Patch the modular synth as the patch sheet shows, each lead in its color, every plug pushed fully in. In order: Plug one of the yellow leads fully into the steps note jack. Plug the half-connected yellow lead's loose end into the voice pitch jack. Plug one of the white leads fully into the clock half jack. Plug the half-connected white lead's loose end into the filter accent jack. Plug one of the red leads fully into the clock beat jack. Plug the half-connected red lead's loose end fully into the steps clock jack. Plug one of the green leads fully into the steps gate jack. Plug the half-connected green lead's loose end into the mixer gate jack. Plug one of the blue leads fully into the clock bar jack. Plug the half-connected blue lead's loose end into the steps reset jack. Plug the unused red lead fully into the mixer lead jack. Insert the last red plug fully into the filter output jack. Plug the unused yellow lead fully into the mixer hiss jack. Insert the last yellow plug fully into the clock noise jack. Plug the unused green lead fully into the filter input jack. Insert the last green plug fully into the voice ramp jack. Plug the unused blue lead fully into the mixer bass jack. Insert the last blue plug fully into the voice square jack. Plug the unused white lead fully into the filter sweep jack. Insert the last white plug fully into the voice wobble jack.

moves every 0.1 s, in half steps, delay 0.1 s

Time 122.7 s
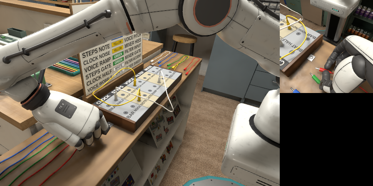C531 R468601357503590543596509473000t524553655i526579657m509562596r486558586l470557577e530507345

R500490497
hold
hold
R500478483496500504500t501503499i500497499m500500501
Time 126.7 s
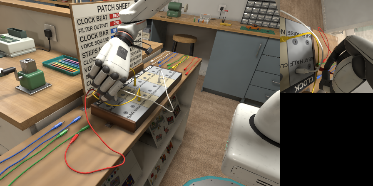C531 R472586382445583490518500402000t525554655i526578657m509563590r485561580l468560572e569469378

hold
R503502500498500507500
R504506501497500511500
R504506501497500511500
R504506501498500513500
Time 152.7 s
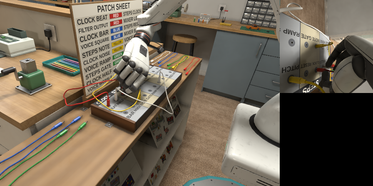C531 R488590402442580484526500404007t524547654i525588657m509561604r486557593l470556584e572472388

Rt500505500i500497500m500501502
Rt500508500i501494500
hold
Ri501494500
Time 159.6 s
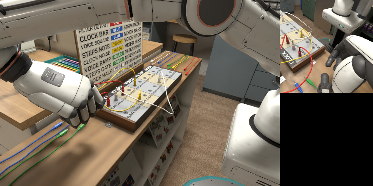C531 R463585356502592539600501493009t525544655i525588656m509562605r486557594l470555584e529510342

R493550498
R497524500499498501500
hold
hold
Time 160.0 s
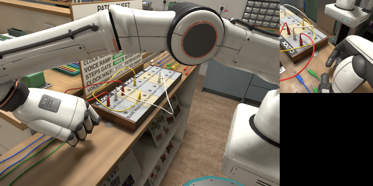C531 R460597356503591542600499495009t525544655i525588656m509562605r486557594l470555584e526520341

hold
hold
hold
R503498503
R504498504
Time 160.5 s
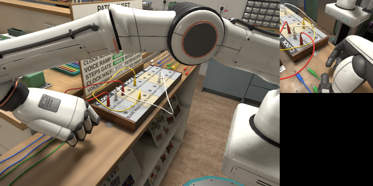C531 R460597355502591542600500495009t525544655i525588656m509562605r486557594l470555584e526520341

hold
hold
hold
R503506517
R504516533
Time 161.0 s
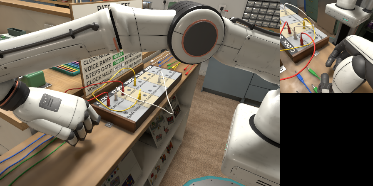C531 R460597356502591542600500495009t525544655i525588656m509562605r486557594l470555584e526520341

R505522540
R505522534500498503500
R502522526
R501520516500500500500
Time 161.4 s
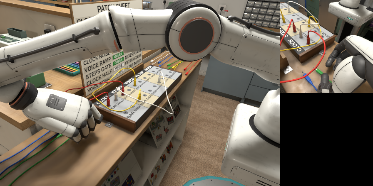C531 R460602363502591542600500496009t525544655i525588656m509562605r486557594l470555584e526519344

R503520509
R503520506
R501510501
hold
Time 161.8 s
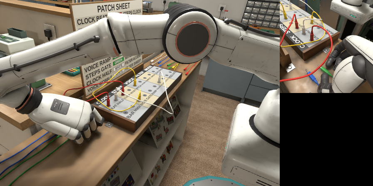C531 R460607366502591542600500496009t525545654i525588656m509562605r486557594l470555584e525522345

R503500500
Ri499501500
Rt499502500i500498500
Rt499505500i500496500
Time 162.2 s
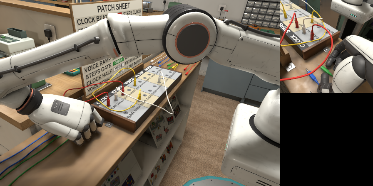C531 R460607366502591542600500496009t525545655i525588656m509562605r486557594l470555584e525521345

hold
Ri501496500
Rt500502500i501496500
Rt500502500i501496500
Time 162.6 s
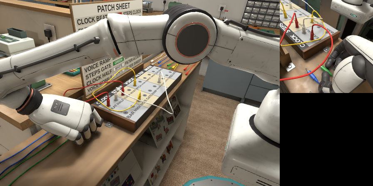C531 R460607366502591542600500496002t525550654i526584656m509562605r486557594l470555584e525521345

Rt500502500i500496500
Rt500503500i500495500
Rt500503500
Rt500501499i500498499m500500499
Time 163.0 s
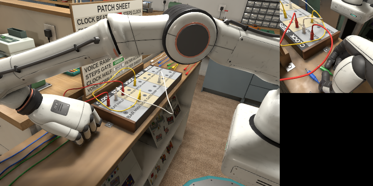C531 R460607366502591542600500496000t525552654i526579657m509562605r486557594l470555584e525521345

Rt500503499i501497498m500500496r500500496l500500497
Rm500499495l501500496
R503498500i500498499m500500495r500500496
R503494500i500498499m500500495r500500496l501501496
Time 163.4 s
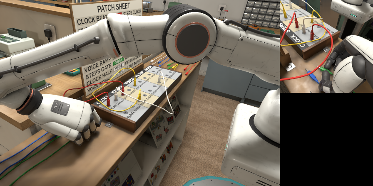C531 R460607366502591542600500496000t525552654i527579656m509561601r486557590l470555581e525522345

R503488500m500500496r500500496
R503482500t500501500i500498500m500501497r500501497
R503480500r499502498l500501499
R501478496t500502500
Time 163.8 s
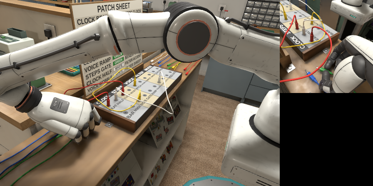C531 R460604366502591542600500496000t525552654i526578656m509562596r486558586l470557578e525520345

R502478493t500502499
R503478492i500498499m500500501
R504482490t500503499
R503490494
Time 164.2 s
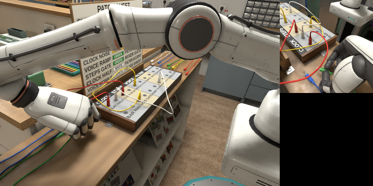C531 R460600364502591542600500496000t525553655i526578657m509562596r486559586l470557577e525519345

hold
hold
hold
hold
R506472500497502503500t500503498i501496498m500500499
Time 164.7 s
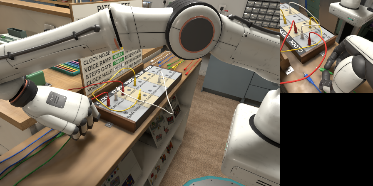C531 R460600363502591542600500496000t524553655i526578657m509562597r486559586l470557577e526519344

R507442502494502506500t500504498i501495498m500501497r500501498l500500498
R507414502490502510500t500505498m500500496r500501497l500501497
R510402502488504511500t501506497i501494497m500500496r500501496
R515394505484506512500t501507497i501493496m500501496r500501497l500501497
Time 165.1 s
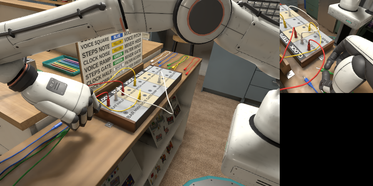C531 R460589363498592538600504495000t524553655i526578657m509563594r486559584l469558576e529509346

R520398509479506515500t501508496r500501497l500501498
R525410517473510515500t501509496i502491495m500501498r500502498
R532422525469514514500
R538430533469514514500l501500499
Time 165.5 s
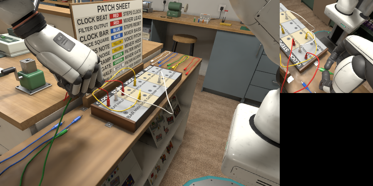C531 R463568364489596524598515488000t524553655i526578657m509564590r486560580l469559573e540490351

R539436537470516515500r499500499
R543446542470518515500
R547456549470518515500
R546466548471520514500
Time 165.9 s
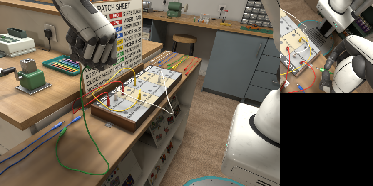C531 R470554371478598504594522473000t525553655i527578657m509564590r485561579l469559572e554475360

R544474543471520514500
R543484539473520515500
R545494538474520514500
R545510538476522512500
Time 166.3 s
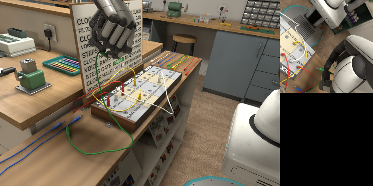C531 R479549379466593488585525454000t525553655i527578657m509564590r485561579l469559572e569467367

R543524536474524511500t501508496i501492496m500500499
R543534536474524511500t501509496i501492495
R540538533477524511500i501491495
R540538533480528511500
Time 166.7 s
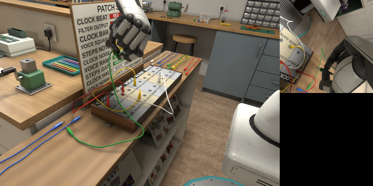C531 R488554387452585477571521433000t524553655i526578657m509564589r485561579l469559572e580463372

R543532533481530512500
R543520531486528514500
R542514529488528517500
R541508528491530517500
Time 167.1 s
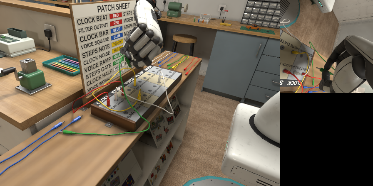C531 R495560394441577477554517418000t524553655i526578657m509564589r485561579l469559572e587461373

R541506528494530517500
R536512523496526513500
R529524519494522508500
R517538512493514501500
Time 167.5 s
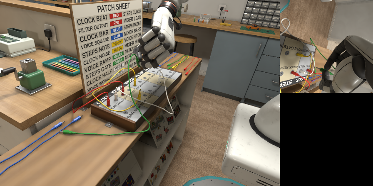C531 R503562400427568488532518407000t524553655i526578657m509564589r485561579l469559572e596458370

R508546506492506494500
R503550503492502491500t501508496i501492496
R500550503490500490500t501505497i501495497
R499550501489500491500t501505498
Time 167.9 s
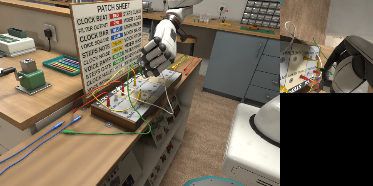C531 R505571402428568488526511404000t524553655i526578657m509564589r485561579l469559572e593460375

R500550500490500493500t501504498i501496498m500500501
R501546501493500493500l500500501
R501540501494500494500
R500522500496500496500
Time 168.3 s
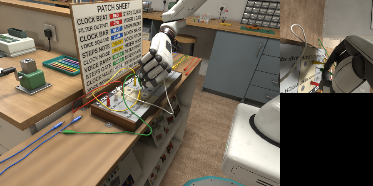C531 R505583402432571483527502404000t525553655i526578657m509564589r485561579l469559572e585465384

R501504499r500500501
Rl501500500
hold
Rm500500501
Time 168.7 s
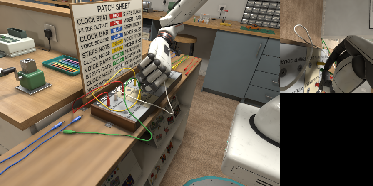C531 R505586402434572481527499404000t525553655i526578657m509564590r485561580l468559573e583466386

hold
hold
R501500499
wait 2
R501498499
hold
R500504500
R500512500
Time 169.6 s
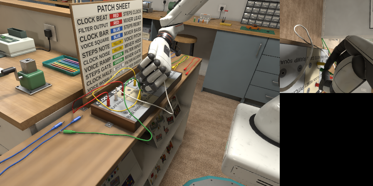C531 R505586402434572481527500404000t525553655i526578657m509564590r485561580l468559573e583466386

R500518500
R503516500
R503510500
hold
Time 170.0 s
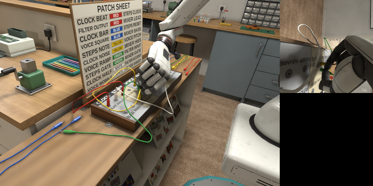C531 R505590402433572481527500404000t524553655i526578657m509564590r485561580l468559573e582467388

Rt501505497i501495497
Rt501506497i501494497m500500499r500500499
Rt501507497i501493496
Rt501509497i501492496
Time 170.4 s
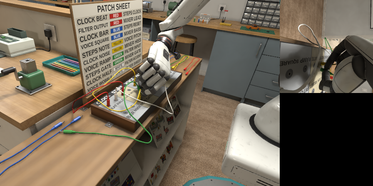C531 R505590402434572481527500404000t524553655i526578657m509564590r485561580l469559573e582467388

R506498500t502509496i502491495
R507498502r500501499
R507500502
R507500502t501507497i501494497
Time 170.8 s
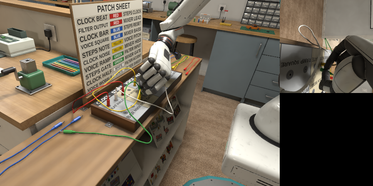C531 R506590402434572481527500404000t525553655i527578657m509564589r486561580l469559573e582467388

R507502502t501506497i500495497
R506504500t501505498i500496498
R506504500t501506497i500495497
R508504500i501494497
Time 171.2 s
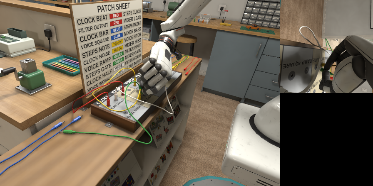C531 R506590403434572481527500404000t524553655i526578657m509564589r486561579l469559572e583467388

R510502502t502507496i501493496
R513502502500500503500t503508496i502492495
R513502502t503509496i502491495
R513502502
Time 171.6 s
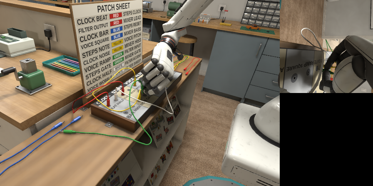C531 R508590403433572481527500404000t524553654i526578657m509564589r486561579l469559572e583467389

R513504502499500501500
R510504502t502509496
hold
hold
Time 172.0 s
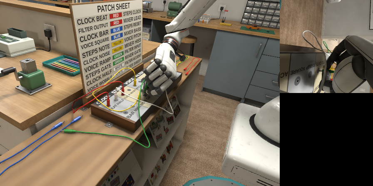C531 R510591404432571481527500404000t524553655i526578657m509564589r486561579l469559572e584467389

hold
R500488500
R499476499
R489476497t501507497i501494497
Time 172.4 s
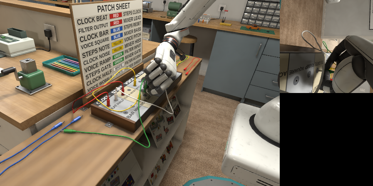C531 R510589404432571481527500404000t525553655i526578657m509564589r486561579l469559572e584467389

R479484493501500499500t500504498i500496498
R475490491
R477494494501500499500
R486496497r500500501
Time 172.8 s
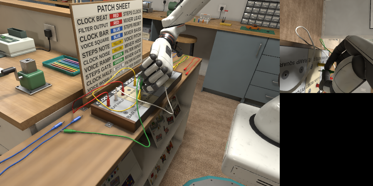C531 R506586402433572482527500404000t524553655i526578657m509564589r486561579l469559572e584466386

Rm500500501
hold
hold
hold
R506502500500500494500
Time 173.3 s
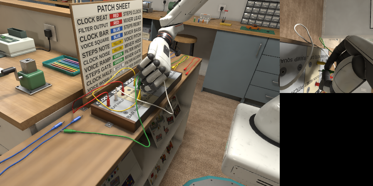C531 R504586402433572482527500404000t524553655i526578657m509564590r486561580l469559573e583466386

R510506502502500487500
R510508502505500485500
R508508500506500486500
R507506502504500487500t501505498i501495498
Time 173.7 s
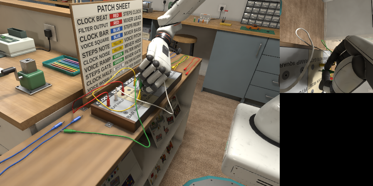C531 R506588403440578483527500404000t524553655i526578657m509564590r486561580l469559573e583466386

R507508502503502489500t501504498i501496498
R506512500503500492500
R504512499501500496500
R501508499
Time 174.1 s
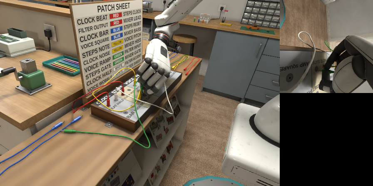C531 R508591403446583485527500404000t524553655i526578657m509564590r486561580l469559573e582466385

hold
Rt501505498i501495497
Rt501506498i501494497m500500499r500500499
R503500500t501508497i501493496
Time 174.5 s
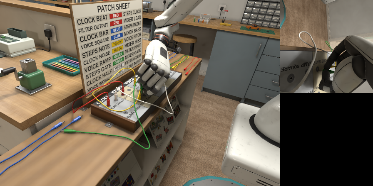C531 R508591403446583485526500403000t524553655i526578657m509564590r486561580l469559573e581467386

R504498501i501492495
R506496500t502509496i502491495
R507498502t501508497i501492496
R508498503t501505497i501495497
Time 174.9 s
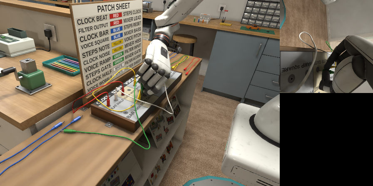C531 R508591403446583485526500403000t524553655i526578657m510564589r486561580l469559573e582467386

R507500502t501504498i501496498
R506502500
R506502500m500500501
R507502502t500504498
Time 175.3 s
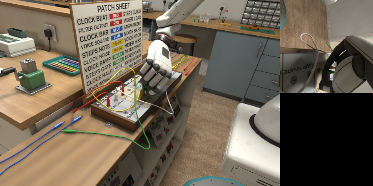C531 R510592404446583485526500403000t525553655i527578657m510564589r486561580l469559573e582466386

R506502500498500507500
R504502501497500511500
R504500501497500514500i500495497
R504502499495500515500
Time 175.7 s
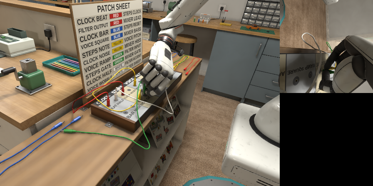C531 R510592404441579484526500403000t524553655i527578657m509564590r486561580l469559573e583467387

R504502499494500517500
R503500500495500515500t501505498
R503500500498500510500m500500499
Ri501496498
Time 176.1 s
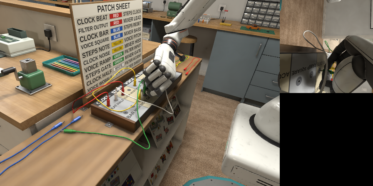C531 R510592404432571482526500403000t524553655i526578657m510564590r486561580l469559573e584467389

hold
Rm500500501
Ri501495497r500500501l501500501
R500500503t501508497i501492496
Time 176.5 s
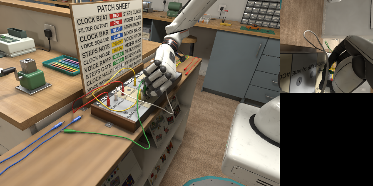C531 R510592404432571482526500403000t524553655i526578657m510564590r486561580l469559573e584467389

R500502503r499500500l501500500
R500506503t502509496i502491495m500500499
R501510501t501511495i502489494
R501512501t502513494i503487493r500500499
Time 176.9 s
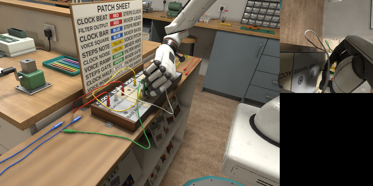C531 R510592404432571482526500403000t524553655i526578657m510564590r485561580l469559573e583468390

R500514500t502514493i503485491
R500512500t503516492i503484490
R500514500t504517491i503482488
R501514501i504482489
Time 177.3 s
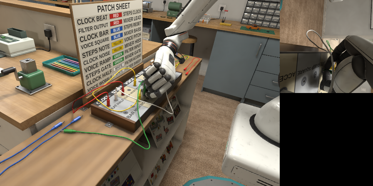C531 R510594404432571482526500403000t522554654i526579657m510564589r486561580l469559573e583469391

R501516501
hold
hold
R500506500t502509496i502490495
R500500500t500499500i500499500
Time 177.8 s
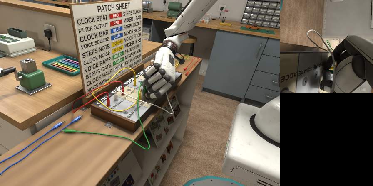C531 R510595404432571482526500403000t522554654i526579657m510564589r486561580l469559573e582469392

Ri500501500
R501500501t500498500i500502500
Rt500497500i500503500
Rt500497500i500503500
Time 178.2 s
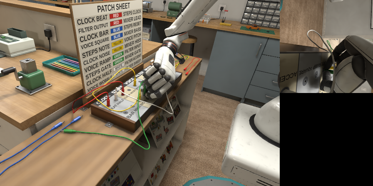C531 R510595405432571482526500403000t522553654i526581657m510564589r486561580l469559573e583469391

Rt501494500i499508499m500499506r500499502l500499502
Ri498509499m500498510r501495505l501497508
Rm499497511r500497509l500499506
Ri500501500m499500509r500499505l501499504
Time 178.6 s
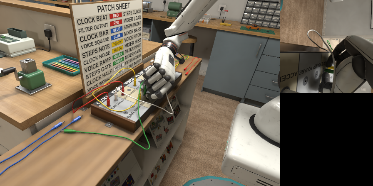C531 R510595405432571482526500403007t523547654i525589656m510562597r486558584l469557577e583469391

R500492497t501499501i500498501m499501506r500500503l500500502
R497480494m500500503r500500503l501500502
R494472494i500498500m500500502r500498504l500500502
R494472494r500500503l501500502
